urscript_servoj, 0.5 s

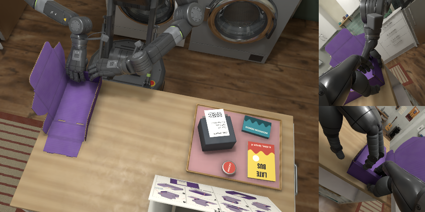R joints 50 23 -78 95 14 -75 74, 491 -41 843, 7 0 -100, 100 1 7, 5, tips 15 37 124, 20 56 125, 4 57 125, -12 59 121, -28 59 109. L joints 42 25 -46 73 98 -63 -70, 492 44 888, 2 -37 -93, -6 92 -37, 50, tips 15 -14 124, 21 -79 125, 4 -79 125, -12 -80 122, -28 -82 109. Torso joints 369. Base. Camera 1189 370 1988, -48 -5 -87, -19 98 5
servoj([0.8650, 0.4021, -1.3533, 1.6665, 0.2400, -1.3020, 1.2983]) # right
rq_move(242) # right
set_thumb([0.015, 0.037, 0.124]) # right
set_index([0.020, 0.056, 0.125]) # right
set_middle([0.004, 0.057, 0.125]) # right
set_ring([-0.012, 0.059, 0.121]) # right
set_little([-0.028, 0.059, 0.109]) # right
servoj([0.7381, 0.4446, -0.7983, 1.2732, 1.7141, -1.1005, -1.2132]) # left
rq_move(122) # left
set_thumb([0.015, -0.014, 0.124]) # left
set_index([0.021, -0.079, 0.125]) # left
set_middle([0.004, -0.079, 0.125]) # left
set_ring([-0.012, -0.080, 0.122]) # left
set_little([-0.028, -0.082, 0.109]) # left
set_torso([0.369])
set_base([0.000, 0.000, 0.0000])

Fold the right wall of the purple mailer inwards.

servoj([0.8661, 0.4015, -1.3524, 1.6634, 0.2424, -1.2997, 1.2966]) # right
rq_move(255) # right
set_thumb([0.016, 0.045, 0.121]) # right
set_index([0.021, 0.049, 0.122]) # right
set_middle([0.004, 0.053, 0.123]) # right
set_ring([-0.012, 0.058, 0.120]) # right
set_little([-0.028, 0.060, 0.109]) # right
servoj([0.7289, 0.4243, -0.7978, 1.2244, 1.7172, -1.1034, -1.2620]) # left
rq_move(123) # left
set_little([-0.028, -0.081, 0.109]) # left
set_base([0.000, 0.000, -0.0001])
